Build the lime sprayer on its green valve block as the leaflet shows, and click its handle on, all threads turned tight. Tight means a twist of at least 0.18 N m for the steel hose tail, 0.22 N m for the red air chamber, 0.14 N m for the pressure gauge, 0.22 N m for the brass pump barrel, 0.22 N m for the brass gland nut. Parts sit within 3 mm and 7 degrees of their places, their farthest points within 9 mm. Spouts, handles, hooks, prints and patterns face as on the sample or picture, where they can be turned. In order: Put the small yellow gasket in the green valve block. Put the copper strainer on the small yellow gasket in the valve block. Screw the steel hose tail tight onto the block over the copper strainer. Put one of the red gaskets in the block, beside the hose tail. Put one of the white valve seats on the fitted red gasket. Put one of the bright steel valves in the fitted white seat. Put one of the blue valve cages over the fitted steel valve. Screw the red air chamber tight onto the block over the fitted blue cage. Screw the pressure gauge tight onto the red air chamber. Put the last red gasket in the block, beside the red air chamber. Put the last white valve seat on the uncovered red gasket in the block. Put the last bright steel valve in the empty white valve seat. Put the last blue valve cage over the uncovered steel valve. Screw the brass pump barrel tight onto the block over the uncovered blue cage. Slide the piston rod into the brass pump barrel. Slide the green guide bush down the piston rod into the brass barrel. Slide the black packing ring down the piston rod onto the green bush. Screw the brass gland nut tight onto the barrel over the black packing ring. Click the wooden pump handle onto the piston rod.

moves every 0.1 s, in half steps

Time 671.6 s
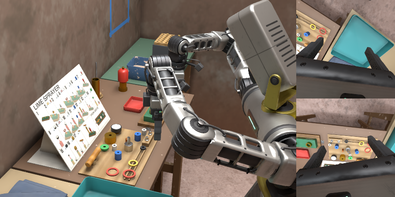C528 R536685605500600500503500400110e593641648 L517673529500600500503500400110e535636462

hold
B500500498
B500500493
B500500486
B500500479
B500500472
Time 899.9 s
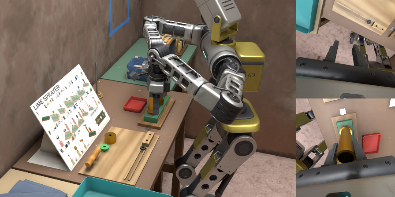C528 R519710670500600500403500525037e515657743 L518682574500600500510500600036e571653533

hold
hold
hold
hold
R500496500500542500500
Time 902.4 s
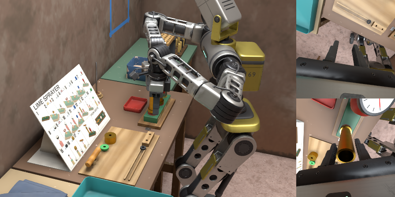C528 R519709671500600500595500532045e515652743 L518682575500600500510500600036e571653533

hold
R500500500500474500500
R500500500500430500500
R500500500500398500500
R500500500500388500500
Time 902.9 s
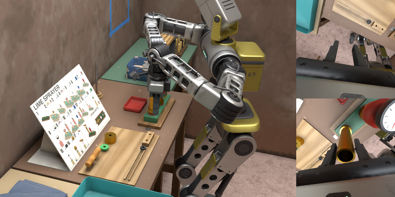C528 R519709671500600500565500576045e515653743 L518682575500600500510500600036e571653533

R500500500500386500500
R500500500500386500500
R500500500500386500500e500500500
R500500500500384500500
R500500500500384500500
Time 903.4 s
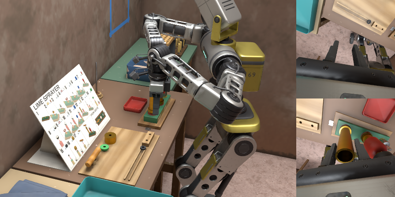C528 R519709671500600500467500594045e515655743 L518682575500600500510500600036e571653533

R500500500500386500500
R500500500499386502500
R500500500499386502500
R500500500500386500500
R500500500500384500500e500502500
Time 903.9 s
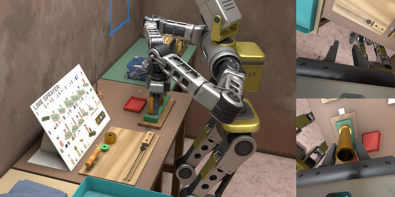C528 R519709671500600500402500519045e515657743 L518682575500600500510500600036e571653533

R500500500500384500500
R500500500500386500500
R500500500500386500500
R500500500500386500500
R500500500500386500500
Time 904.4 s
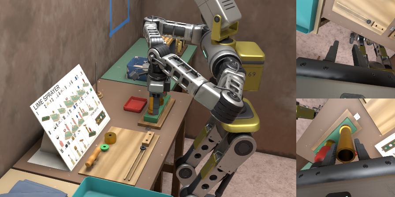C528 R519709671500600500434500425045e515658743 L518682575500600500510500600036e571653533

R500500500500386500500
R500500500500384500500e500500500
R500500500500384500500
R500500500500386500500
R500500500500386500500
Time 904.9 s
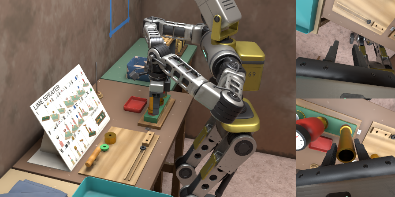C528 R519709671500600500522500403045e515659743 L518682575500600500510500600036e571653533

R500500500500386500500
R500500500500386500500
R500500500500410500500
R500500500499454502500
hold
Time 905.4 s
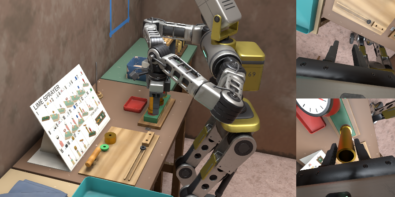C528 R519709671500600500587500451045e515660743 L518682575500600500510500600036e571653533

hold
R500500500500500500481
hold
hold
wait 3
R498500499501548498500e498492499
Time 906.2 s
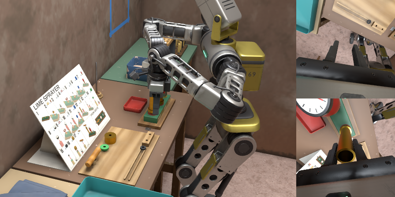C528 R519709671500600499587500451038e515660743 L518682575500600500510500600036e571653533

R497500501501594498500
R497500501501614498500
R497500501501616498500
R497500501500616500500
R497500501500616500500
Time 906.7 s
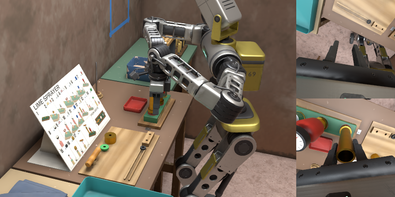C528 R519709671500600500511500401038e515659743 L518682575500600500510500600036e571653533

R497500501500616500500e501492503
R497500501500618500500
R499500502500618500500
R499500502498616499500
R499500502498616499500
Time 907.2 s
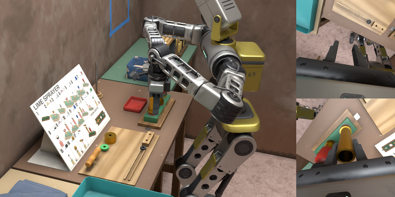C528 R519709671500600500420500440038e515658743 L518682574500600500510500600036e571653533

R499500502500616500500e501494503
R499500502500616500500
R499500502500618500500
R499500502500618500500
R499500502500616500500e501490506
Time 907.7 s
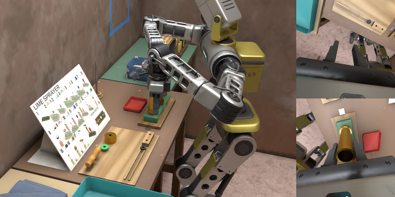C528 R519709671500600500408500540038e515657743 L518682575500600500510500600036e571653533

R499500502500616500500
R499500502500616500500
R499500502500614500500
R499500502500614500500
R499500502500616500500
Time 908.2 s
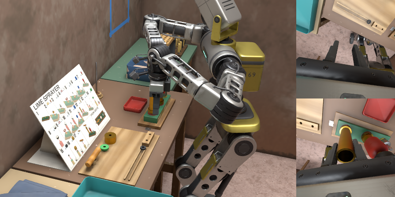C528 R519709671500600500478500598038e515655743 L518682575500600500510500600036e571653533

R500500500500616500500e501492503
R500500500500614500500
R500500500500614500500
R500500500500614500500
R500500500500608500500
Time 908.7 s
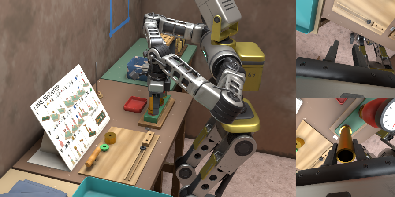C528 R519709671500600500574500568038e515654743 L518682575500600500510500600036e571653533

R500500500500568500500e501490498
R500500500500526500500
hold
hold
R500500500500500500510
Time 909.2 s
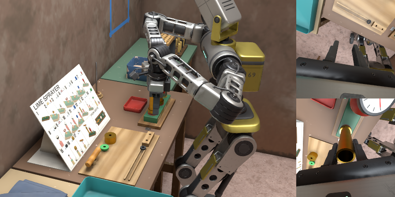C528 R519709671500600500595500532038e515653743 L518682575500600500510500600036e571653533

R500500500500500500507
hold
hold
R500500500500492500500
R500500500500454500500
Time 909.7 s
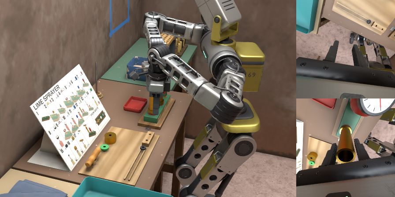C528 R519709671500600500594500534045e515653743 L518682575500600500510500600036e571653533

R500500500500412500500
R500500500500390500500
R500500500500386500500
R500500500500384500500
R500500500500384500500
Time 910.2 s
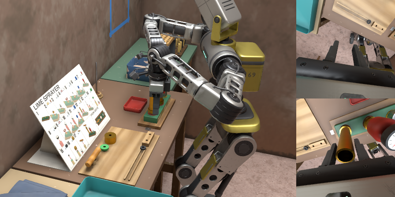C528 R519709671500600500529500596045e515655743 L518682575500600500510500600036e571653533

R500500500500386500500e500498500
R500500500500386500500
R500500500499386502500
R500500500500386500500
R500500500500386500500
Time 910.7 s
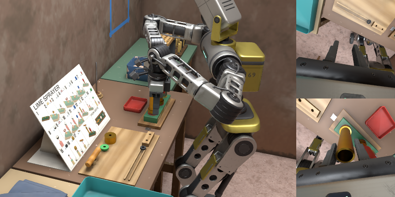C528 R519709671500600500432500573045e515656743 L518682575500600500510500600036e571654533

R500500500500384500500
R500500500500384500500
R500500500500386500500
R500500500500386500500e500502500
R500502500500386500500
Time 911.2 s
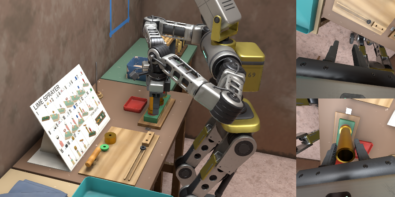C528 R519709671500600500403500477045e515658743 L518682575500600500510500600036e571653533

R500502500500386500500
R500500500500384500500
R500498500500384500500
R500500500500386500500e500500500
R500500500500386500500
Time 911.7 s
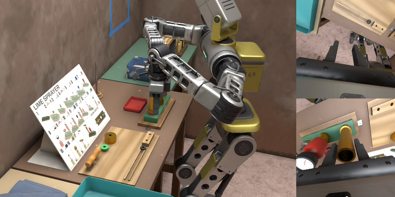C528 R519709671500600500461500408045e515659743 L518682575500600500510500600036e571653533

R500500500500386500500
R500500500500386500500
R500500500500386500500
R500500500500384500500
R500500500500384500500
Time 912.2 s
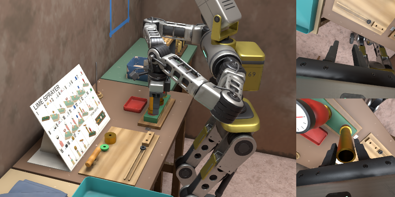C528 R519709671500600500568500427045e515660743 L518682575500600500510500600036e571653533

R500500500500386500500
R500500500500394500500e498496499
R500500500500432500500
R500500500500474500500
hold
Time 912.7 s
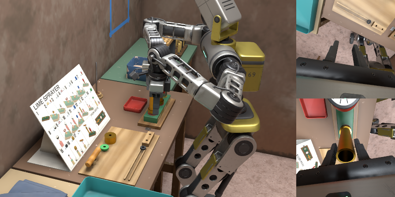C528 R519709671500600500599500490045e515660743 L518682575500600500510500600036e571653533

R500500500500500500481
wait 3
R498500499500500500500
hold
hold
R500500500500546500500
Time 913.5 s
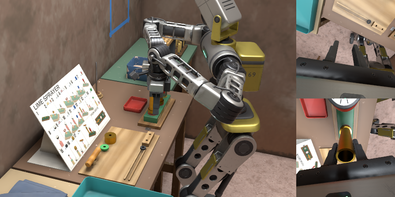C528 R519709671500600500600500490038e515660743 L518682575500600500510500600036e571653533

R500500500500594500500
R498500499500614500500
R498500499500614500500
R497500501500614500500
R497500501500614500500
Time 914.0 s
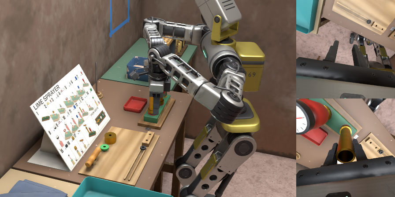C528 R519709671500600500559500419038e515660743 L518682575500600500510500600036e571653533

R497500501500616500500e501494503
R497500501500616500500
R497500501500616500500
R497500501500614500500
R497500501500614500500e501492503
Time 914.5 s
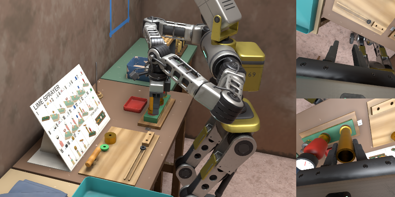C528 R519709671500600500450500413038e515659743 L518682575500600500510500600036e571653533

R499500502500616500500
R499500502500616500500
R499500502500614500500
R499500502500614500500
R499500502500616500500
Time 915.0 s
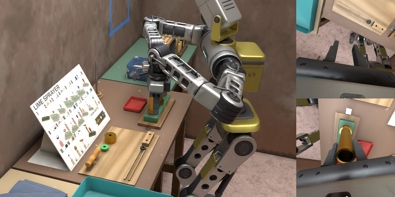C528 R519709671500600500400500499038e515658743 L518682575500600500510500600036e571653533

R499500502500616500500e501490506
R499500502500614500500
R499500502500614500500
R499500502500616500500
R501500503500616500500
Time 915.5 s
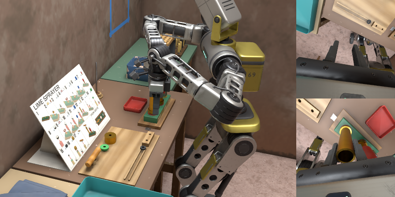C528 R519710671500600500450500586038e515656743 L518682575500600500510500600036e571653533

R501500503500614500500
R499500502500614500500
R500500500500614500500
R500500500500616500500e501490503
R500500500500616500500
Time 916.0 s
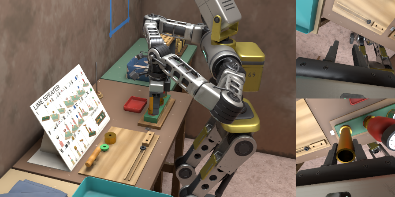C528 R519710671500600500550500587038e515655743 L518682575500600500510500600036e571653533

R500500500500614500500
R500500500500606500500
R500500500500568500500
R500500500500526500500
hold
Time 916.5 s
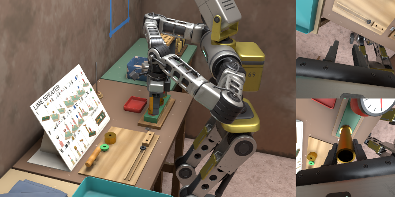C528 R519710671500600500594500533038e515654743 L518682575500600500510500600036e571653533

hold
R500500500500500500510
R500500500500500500507
hold
hold
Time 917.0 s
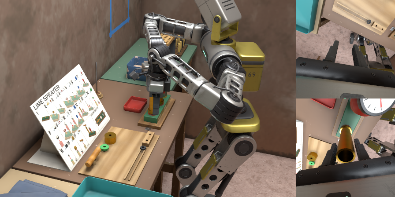C528 R519710671500600500595500532045e515654743 L518682575500600500510500600036e571653533

R500500500500492500500
R500500500500454500500
R500500500500412500500
R500500500500390500500
R500500500500386500500e500500500
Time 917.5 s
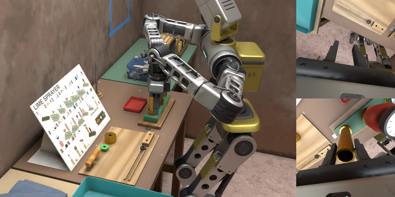C528 R519710671500600500557500582045e515655743 L518682575500600500510500600036e571653533

R500500500500386500500
R500500500500386500500
R500502500500384500500
R500500500500384500500
R500500500500386500500
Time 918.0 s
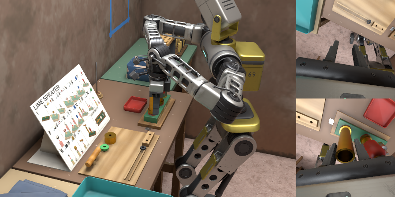C528 R519710671500600500457500590045e515656743 L518682575500600500510500600036e571653533

R500500500500386500500
R500500500500386500500
R500500500500386500500e500500500
R500500500500384500500
R500500500500384500500
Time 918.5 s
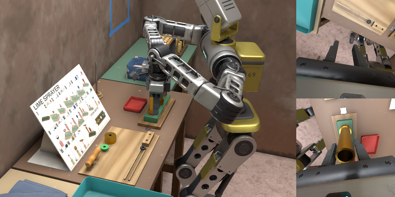C528 R519710671500600500400500508045e515657743 L518682575500600500510500600036e571653533

R500500500498386499500
R500500500498386499500
R500500500500386500500
R500500500500386500500e500496500
R500500500500384500500
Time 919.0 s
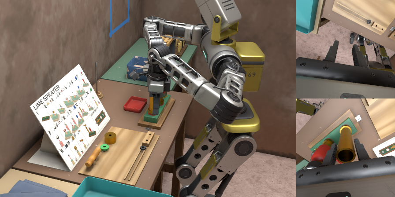C528 R519710671500600500443500418045e515658743 L518682575500600500510500600036e571653533

R500500500500384500500
R500500500500386500500
R500500500500386500500
R500500500500386500500
R500500500500386500500
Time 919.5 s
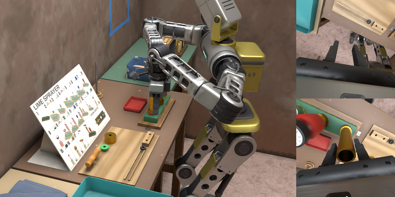C528 R519710671500600500532500405045e515659743 L518682575500600500510500600036e571653533

R500500500500386500500
R500500500500384500500e500498500
R500500500500384500500
R500500500500394500500
R500500500500432500500
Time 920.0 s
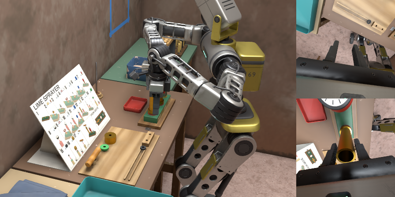C528 R519710671500600500598500479045e515660743 L518682575500600500510500600036e571653533

hold
R500500500500496500500
R500500500500500500481
hold
hold
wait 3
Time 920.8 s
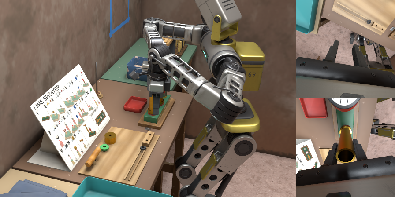C528 R519710671500600500600500490038e515660743 L518682575500600500510500600036e571653533

R498500499500546500500
R498500499500594500500
R498500499500614500500
R498500499500614500500e499494502
R497500501500616500500
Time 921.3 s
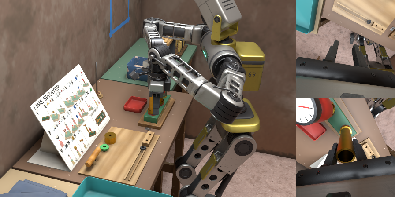C528 R519710671500600500567500426038e515660743 L518682575500600500510500600036e571653533

R497500501500616500500
R497500501500616500500
R497500501500616500500
R497500501500616500500e501492506
R497500501500616500500
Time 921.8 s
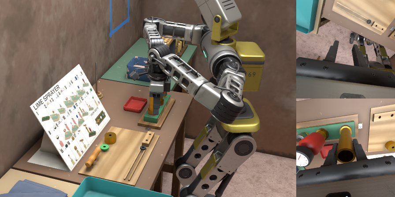C528 R519710671500600500470500405038e515659743 L518682575500600500510500600036e571653533

R497500501500616500500
R499500502500616500500
R499500502500616500500
R499500502500616500500
R499500502500616500500
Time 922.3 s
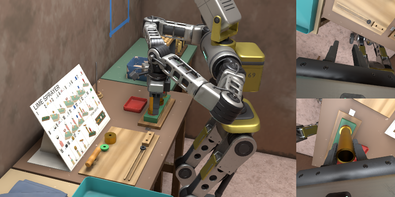C528 R519710671500600500402500479038e515658743 L518682575500600500510500600036e571654533

R499500502500616500500
R499500502500614500500e501492503
R499500502500614500500
R499500502500616500500
R499500502500616500500
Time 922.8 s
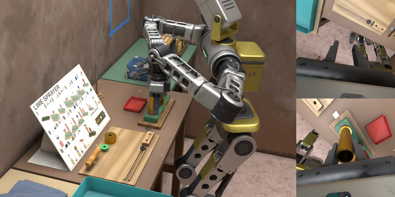C528 R519710671500600500433500574038e515657743 L518682575500600500510500600036e571653533

R501500503500614500500
R501500503500614500500e502488501
R501500503500616500500
R500500500500616500500
R500500500500614500500
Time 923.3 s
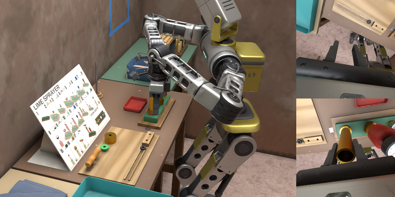C528 R519710671500600500531500595038e515655743 L518682575500600500510500600036e571654533

R500500500500614500500
R500500500500614500500
R500500500500608500500
R500500500500568500500
R500500500500526500500
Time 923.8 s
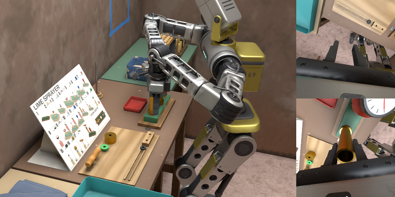C528 R519710671500600500593500537038e515655743 L518682575500600500510500600036e571653533

hold
hold
R500500500500500500510
R500500500500500500507
hold
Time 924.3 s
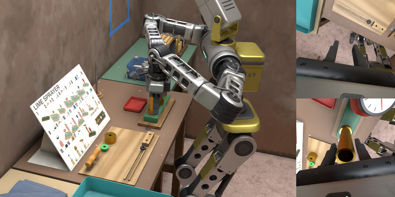C528 R519710671500600500595500532047e515655743 L518682575500600500510500600036e571653533

hold
R500500500500494500500
R500500500500468500500
R500500500500440500500
R500500500500428500500
